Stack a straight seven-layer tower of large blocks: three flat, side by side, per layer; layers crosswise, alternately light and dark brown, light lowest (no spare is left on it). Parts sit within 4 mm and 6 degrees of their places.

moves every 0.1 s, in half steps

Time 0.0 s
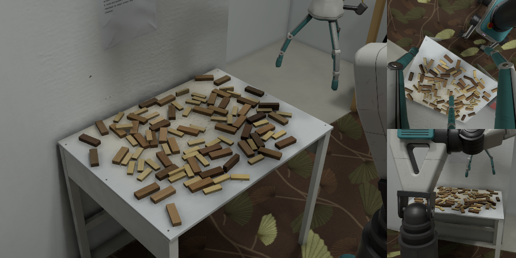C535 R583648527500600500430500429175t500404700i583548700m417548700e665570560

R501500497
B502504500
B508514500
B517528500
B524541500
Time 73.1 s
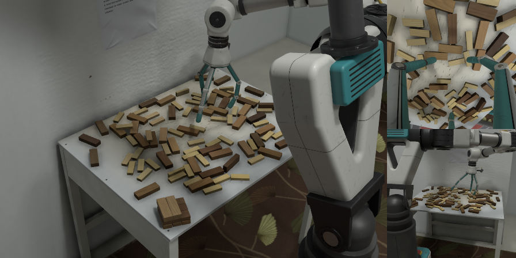C535 R521704570497600493557495418145t500451700i543525700m381569677e608606560

hold
hold
hold
hold
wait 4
R498500496
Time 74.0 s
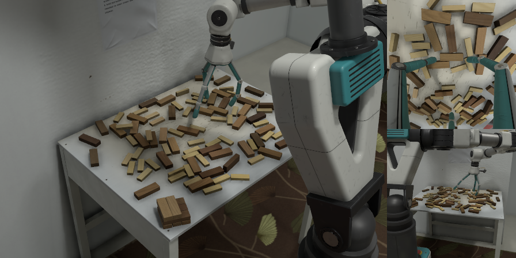C535 R522705573497600494550497414145t500451700i543525700m381569677e608606560

hold
hold
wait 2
R501510497
R502522499
R502536499
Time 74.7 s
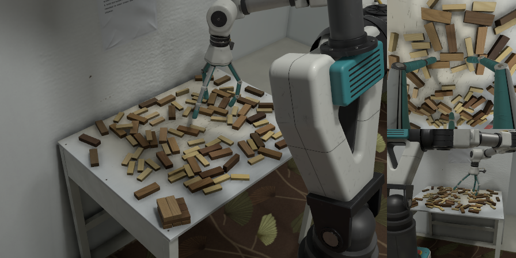C535 R522706573497600494550497414145t500451700i543525700m381569677e608607560

R502542499
R499540498
R499530498
R501520497
hold
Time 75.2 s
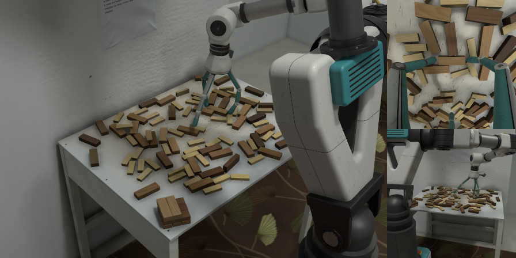C535 R522713573497600494550496414145t500451700i543525700m381569677e607610560

hold
hold
hold
Rt500505500i496498500
hold
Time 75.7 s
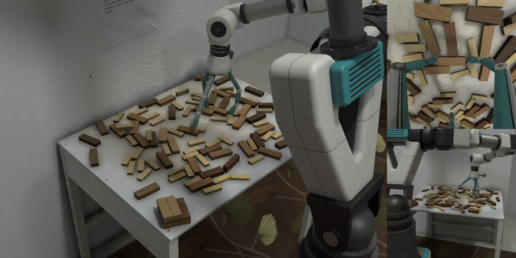C535 R522713573497600494550497414143t500452700i542524700m381569677e607610560

Rt500503500i497498500
hold
Rt500501500i498498500
Rt500502499i497497499
Ri496496499
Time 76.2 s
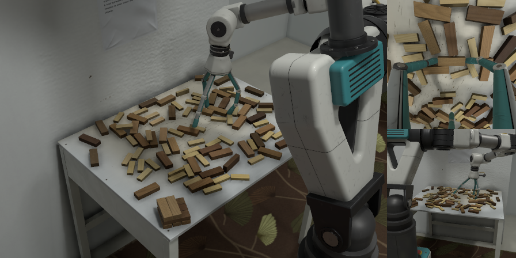C535 R522713573497600494550497414139t500455699i539523699m381569677e607610560

Rt500503499i496495499
hold
Rt500504500
Rt500504501i497495500
hold
hold
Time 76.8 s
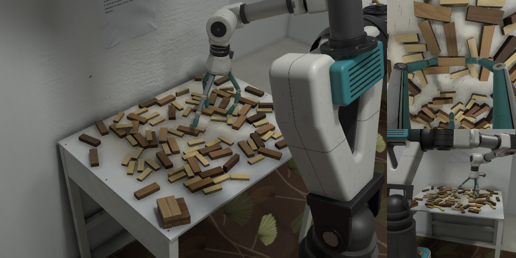C535 R522713573497600494550497414139t500455700i539522699m381569677e607610560

R500464496500498500500
R498432488500494500500
R493420458500476500500
R489438420500456500500
R483466375499430498500e484486504
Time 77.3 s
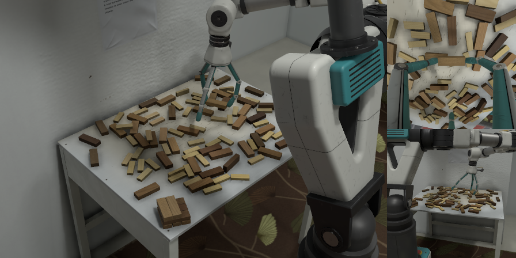C535 R521703566497600494562497422139t500455700i539522700m381569677e609606560

R477484342499410498500e464492506
R475494323499398498500e449496507
R474498316500392500500e433502506
R474500316500392500500e419506505
R473502319500390500500e402508503
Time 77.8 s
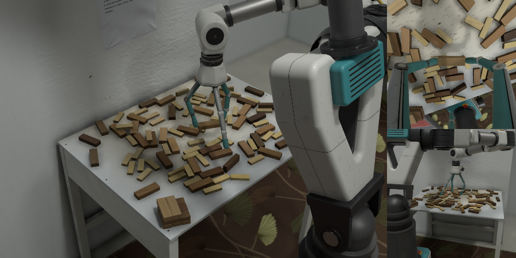C535 R516701533502600494598497479139t500455700i539522700m381569677e599605562

R472500320499390498500e385510498
R471502323499390498500e371510492
R467500325497390499500e359510483
R466502327498390501500
R465500328498390501500
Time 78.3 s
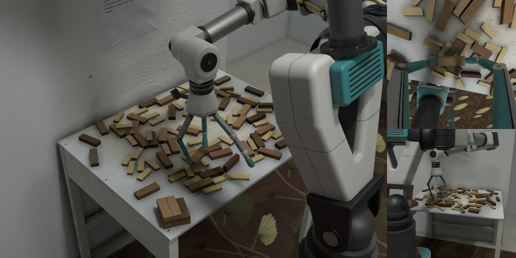C535 R510701498506600497585496552139t500456700i539522700m381569677e572607559

R464500331500392500500
R461500335500394500500
R460502345500400500500e344508420
R466502373498418501500e377504428
R475502407498440501500
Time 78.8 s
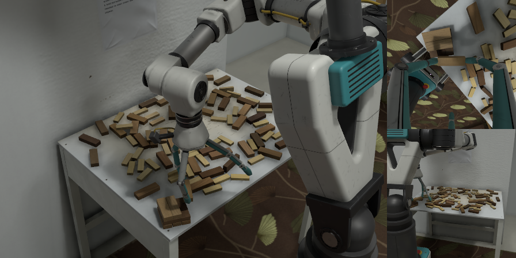C535 R503701469507600502534496594139t500456700i539522700m381569677e540609545

R487500446498466501500
hold
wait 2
R501502497500500500500
hold
R499506498
